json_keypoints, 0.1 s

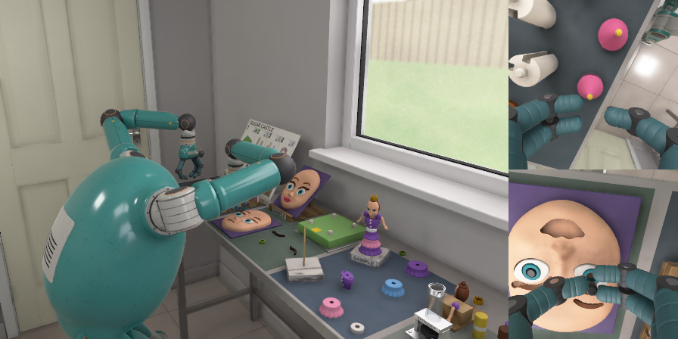R 412 84 45, 0 0 -100, -15 99 0, 5, tips 0 -13 130, 12 8 130, -12 10 131. L 349 379 96, -2 0 -100, -94 -35 1, 20, tips 0 19 130, 12 -18 131, -12 -18 131. Base. Camera -289 -1266 675, 48 83 -30, 86 -50 -1
{"right": {"points": [412.3, 83.8, 165.1, 413.8, 71.6, 45.1, 410.0, 96.0, 45.1], "thumb": [0.0, -13.0, 129.5], "index": [11.5, 7.9, 130.1], "middle": [-11.5, 9.6, 131.5]}, "left": {"points": [351.3, 379.3, 216.1, 330.8, 372.3, 96.4, 368.1, 386.1, 95.8], "thumb": [0.0, 19.3, 129.7], "index": [11.5, -17.6, 130.6], "middle": [-11.5, -17.5, 130.9]}, "base": [0.0, 0.0, 0.000]}

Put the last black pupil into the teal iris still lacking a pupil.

{"right": {"points": [411.2, 83.5, 157.9, 412.3, 72.3, 37.9, 408.8, 94.9, 37.9], "thumb": [0.0, -12.4, 129.1], "index": [11.5, 8.0, 130.0], "middle": [-11.5, 7.8, 130.8]}, "left": {"points": [351.4, 379.3, 215.9, 331.2, 372.4, 96.2, 368.0, 386.0, 95.6], "thumb": [0.0, 19.6, 129.7], "index": [11.5, -17.0, 130.5], "middle": [-11.5, -16.9, 130.8]}, "base": [0.0, -0.2, 0.000]}
